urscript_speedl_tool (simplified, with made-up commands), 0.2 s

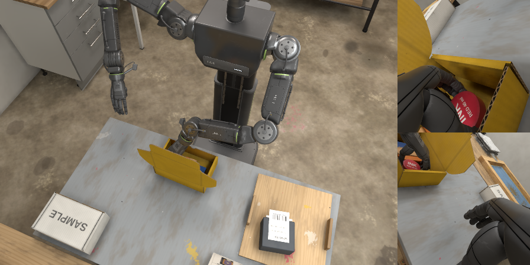R -337 1064 811, 0 100 0, 8 0 -100, 81, tips 12 -11 103, 18 89 104, 3 89 105, -10 90 102, -24 87 86. L -120 1217 627, 0 100 1, 81 0 59, 49, tips 12 -8 105, 17 -69 105, 3 -71 105, -11 -66 102, -23 -66 92. Base. Camera 2109, -1 85 53, 100 1 0

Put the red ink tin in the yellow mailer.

right: speedl(in_tool([0.000, 0.000, 0.000, 0.00, 0.00, 0.00]), a=5)
right: rq_move(2)
right: set_thumb([0.000, 0.000, 0.000])
right: set_index([0.000, 0.000, 0.000])
right: set_middle([0.000, 0.000, 0.000])
right: set_ring([0.000, 0.000, 0.000])
right: set_little([0.000, 0.000, 0.000])
left: speedl(in_tool([0.000, -0.001, 0.034, 0.00, 0.00, 0.00]), a=5)
left: rq_move(148)
left: set_thumb([0.000, 0.000, 0.000])
left: set_index([0.000, 0.000, 0.000])
left: set_middle([0.000, 0.000, 0.000])
left: set_ring([0.000, 0.000, 0.000])
left: set_little([0.000, 0.000, 0.000])
set_base([0.000, 0.000, 0.00])
